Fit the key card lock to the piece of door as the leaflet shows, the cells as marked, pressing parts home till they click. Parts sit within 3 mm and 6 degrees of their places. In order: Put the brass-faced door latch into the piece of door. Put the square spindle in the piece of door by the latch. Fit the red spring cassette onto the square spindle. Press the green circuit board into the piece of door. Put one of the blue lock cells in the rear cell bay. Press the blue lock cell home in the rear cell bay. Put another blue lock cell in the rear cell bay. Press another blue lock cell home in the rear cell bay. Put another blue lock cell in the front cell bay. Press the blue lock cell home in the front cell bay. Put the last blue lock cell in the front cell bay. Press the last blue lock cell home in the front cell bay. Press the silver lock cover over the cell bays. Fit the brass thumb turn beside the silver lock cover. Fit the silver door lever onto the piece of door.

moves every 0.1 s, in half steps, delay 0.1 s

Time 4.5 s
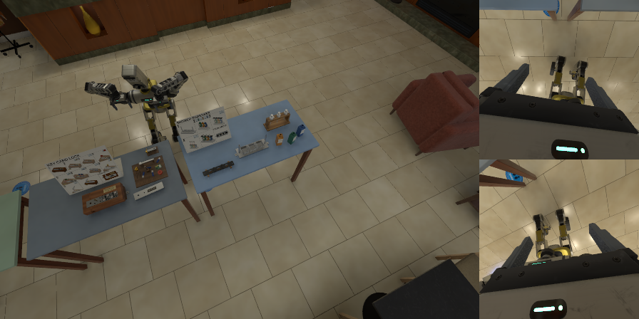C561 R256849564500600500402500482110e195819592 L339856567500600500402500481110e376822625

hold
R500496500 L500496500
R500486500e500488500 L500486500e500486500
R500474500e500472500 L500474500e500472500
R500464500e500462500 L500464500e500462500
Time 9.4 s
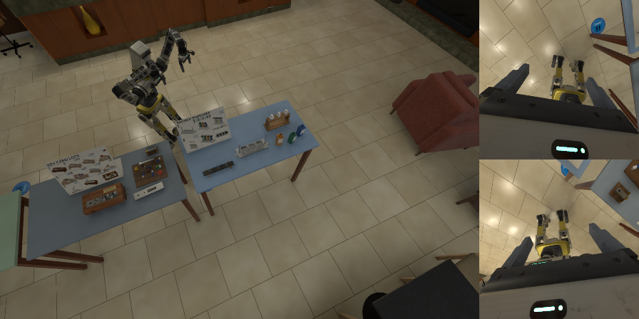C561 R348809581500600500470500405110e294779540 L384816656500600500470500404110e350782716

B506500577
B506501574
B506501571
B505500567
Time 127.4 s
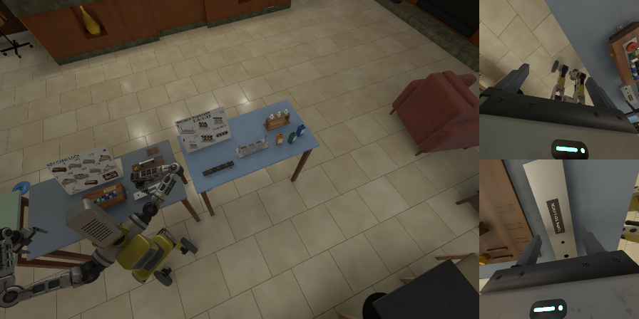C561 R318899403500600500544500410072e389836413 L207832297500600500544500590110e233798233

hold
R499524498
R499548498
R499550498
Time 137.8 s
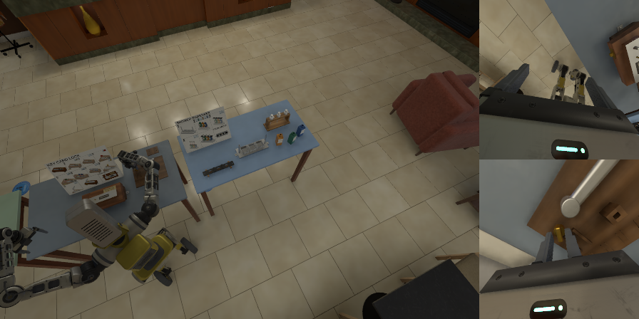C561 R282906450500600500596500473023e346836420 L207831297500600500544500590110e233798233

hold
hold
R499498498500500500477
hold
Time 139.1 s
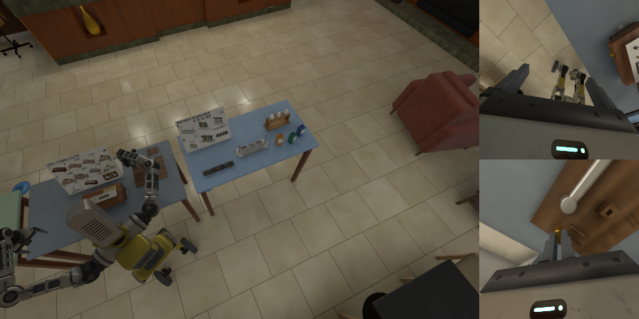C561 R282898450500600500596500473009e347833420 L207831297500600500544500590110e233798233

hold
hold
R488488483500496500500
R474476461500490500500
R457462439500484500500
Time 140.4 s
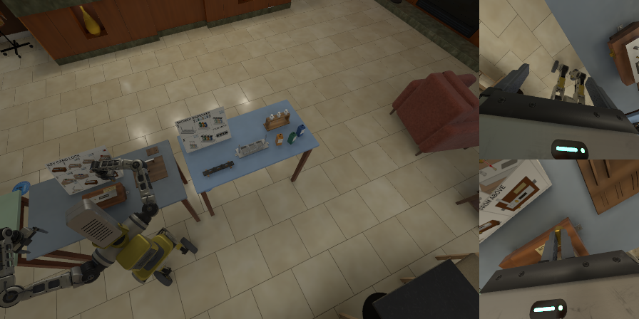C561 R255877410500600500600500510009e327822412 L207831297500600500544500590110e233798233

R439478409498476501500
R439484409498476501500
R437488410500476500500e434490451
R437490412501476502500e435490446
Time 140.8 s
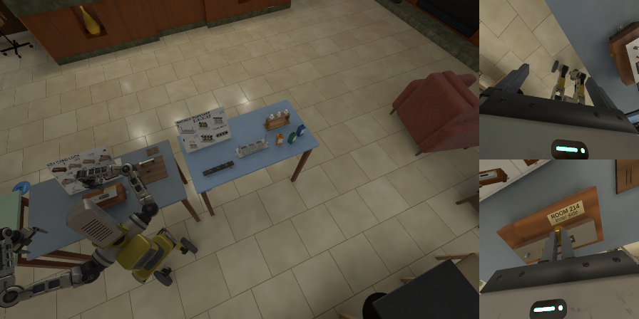C561 R242873390500600500596500528009e313820403 L207831297500600500544500590110e233798233

R444494418501480502500e441496446
R464512445500486500500
R482526472500492500500
R493520492
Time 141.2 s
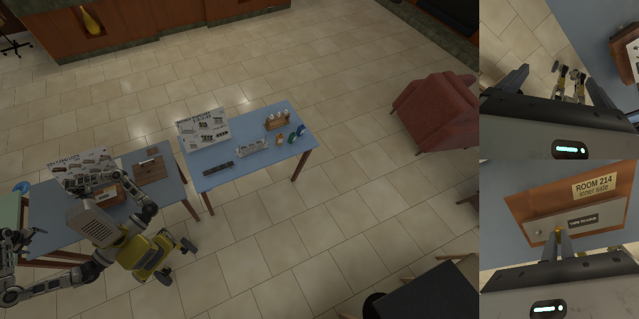C561 R233875378500600500592500538009e303821394 L207832297500600500544500590110e233798233

hold
hold
R500508500
R501514502498500501500
R501518502
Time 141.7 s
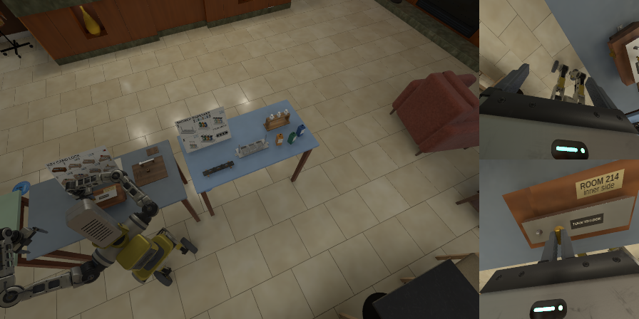C561 R233877377500600500592500539009e303821395 L207831297500600500544500590110e233798233

R500518500
R500518500
R500516500
R500520500
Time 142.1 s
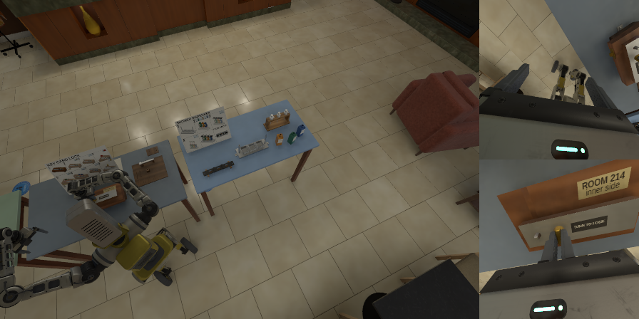C561 R233880377500600500592501539009e303823395 L207831297500600500544500590110e233798233

R500524500
R500518500
R500508500
R500500500
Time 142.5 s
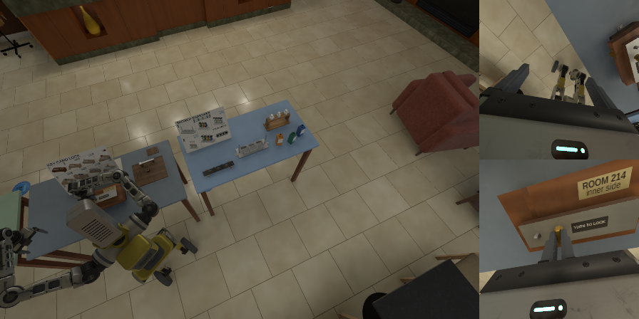C561 R233881377499600500592501539009e303824395 L208831296500600500544500590110e233798233

R500494500
hold
hold
R500496500
R500498500500500500512
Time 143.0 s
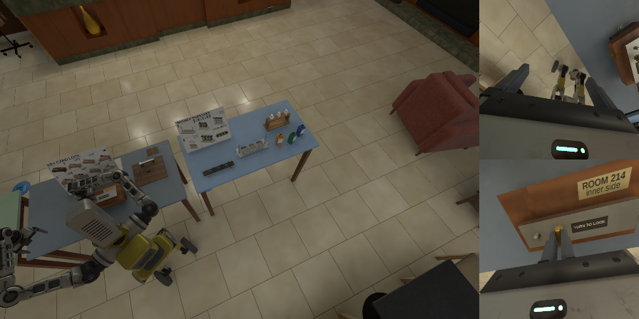C561 R233881377500600500592500539009e303823395 L207831297500600500544500590110e233798233

R500500500
hold
R500502500
hold
hold
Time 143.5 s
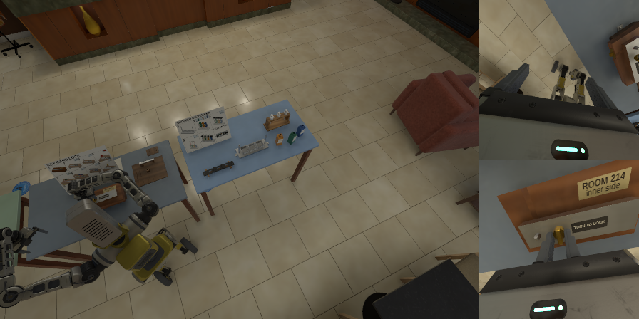C561 R233880377500600500592500539021e303823395 L207831297500600500544500590110e233798233

R500474500
R505454507500504500503
R528466537500520500500
R552494571500538500503
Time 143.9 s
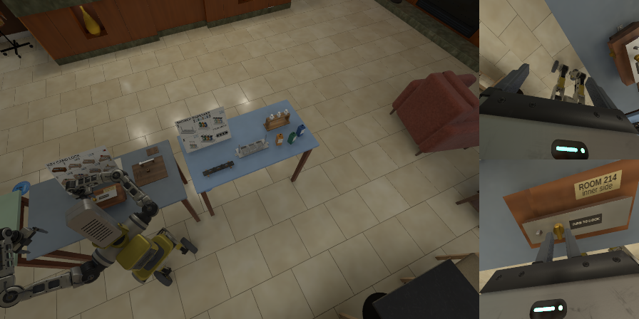C561 R234874379499600500593501536024e304821395 L207831297500600500544500590110e233798233

R566512591500548500500
R566520593499552498503e571500552
R566520591499552498500e571502545
R566520591500550500500e571506541
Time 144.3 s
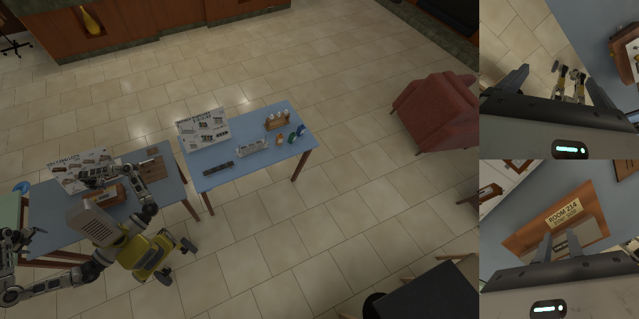C561 R248877398500600500600500500028e317820406 L207831297500600500544500590110e233798233

R568522593500550500500e568510536
R568520593499550498504e565510528
R566520593499550498500
R566520591500550500500
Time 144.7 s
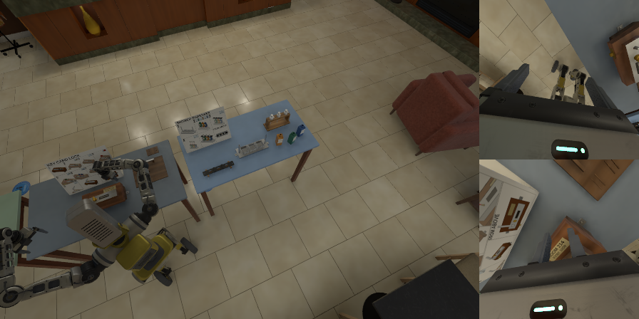C561 R264882421500600499591500459032e336823416 L207832297500600500544500590110e233798233

R568520591500550500500
R566520593502552499505
R566520593501552497500
R566520591499550498500
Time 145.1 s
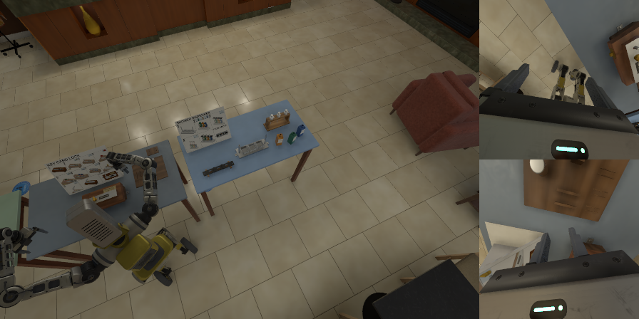C561 R277886439500600500572500430037e345826418 L207831297500600500544500590110e233798233

R565520590500548500500e527510505
R561520583502546499503
R542522560502532499500
R524528532500518500500
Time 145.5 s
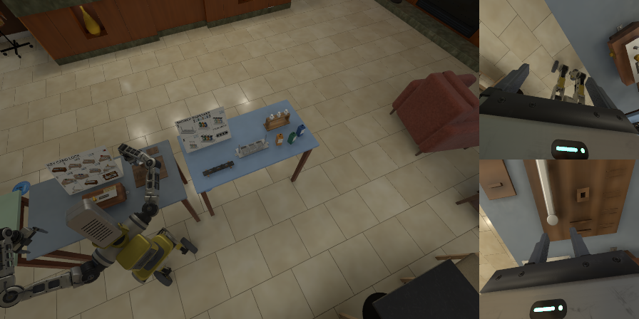C561 R290890457500600499543499410040e351829420 L207831297500600500544500590110e233798233

R508518512
R501506504
hold
hold
R500526500502500499500
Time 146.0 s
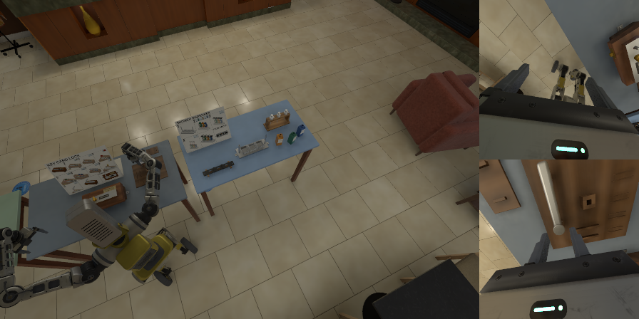C561 R292893460500600499539499408040e351831420 L207831297500600500544500590110e233798233

R500548500
R500552500502500499500
R498538501
R500520500
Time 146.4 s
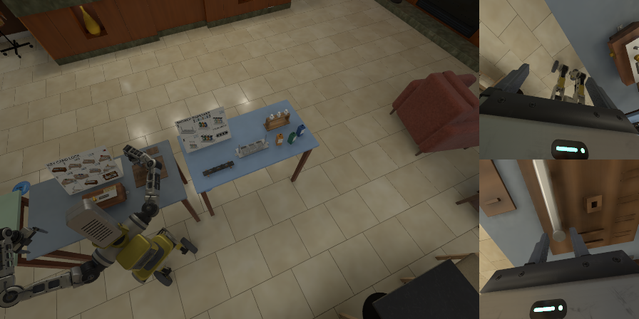C561 R292902460500600501539500408040e350834420 L207831297500600500544500590110e233798233

R500506500
hold
R500500500500500500460
hold
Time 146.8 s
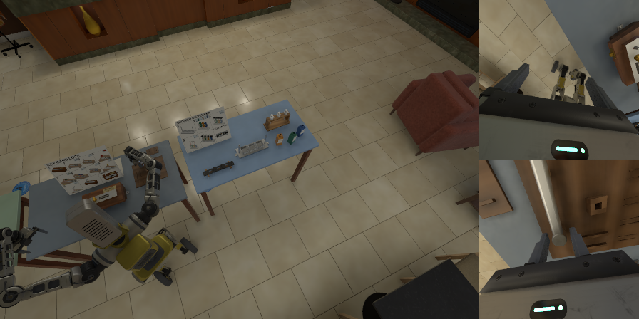C561 R292904460500600501539501408040e350835420 L207831297500600500544500590110e233798233

hold
hold
R500496500
R500482500
R500466500
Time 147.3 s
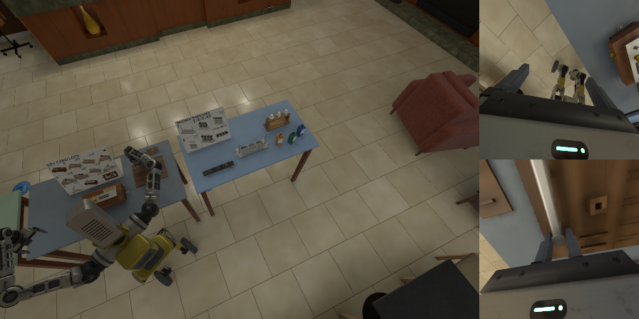C561 R292904460500600501539500408025e350835420 L207831297500600500544500590110e233798233

R499462498
R500466500
R500480500
R500492500
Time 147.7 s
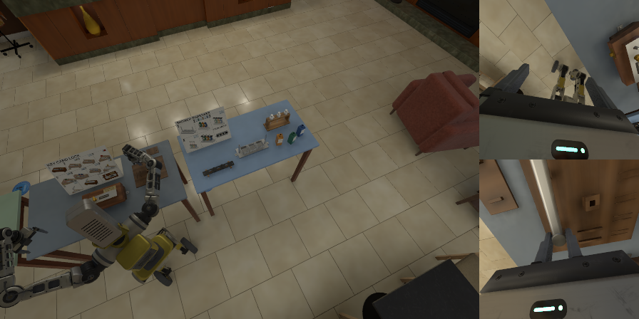C561 R292897460500600501539501408025e351832420 L207831297500600500544500590110e233798233

hold
hold
R482490479500488500500
R463478456500476500500
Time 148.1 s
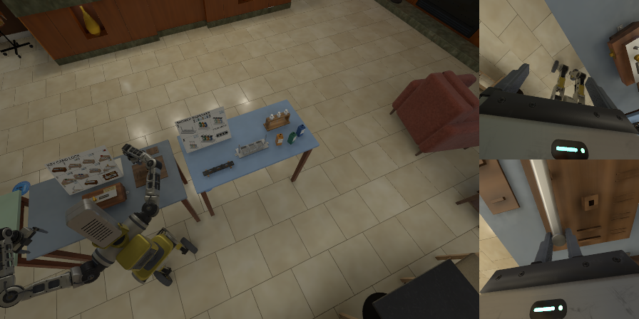C561 R290895458500600500542500409025e351831420 L207831297500600500544500590110e233798233

R445466432500466500500e477474495
R433462417499458498500
R429458411499454498500
R429458411500454500500
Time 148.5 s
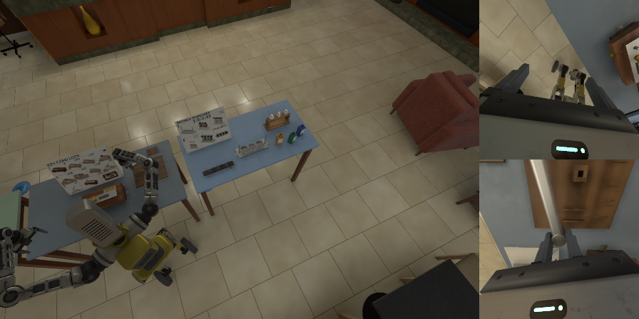C561 R277887442501600501567500426025e345826418 L207831297500600500544500590110e233798233

R429458411500454500500
R429458411500452500500
R426458409498452501500
R426460409498454501500
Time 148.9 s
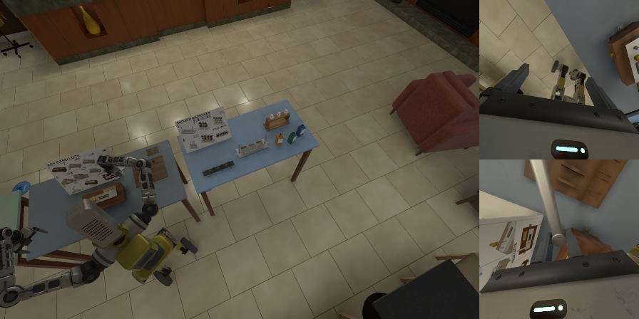C561 R261878422500600501589500454025e333822414 L207831297500600500544500590110e233798233

R429460411499454498500e430474463
R429460411500454500500
R427462411500452500500
R426468409500452500500
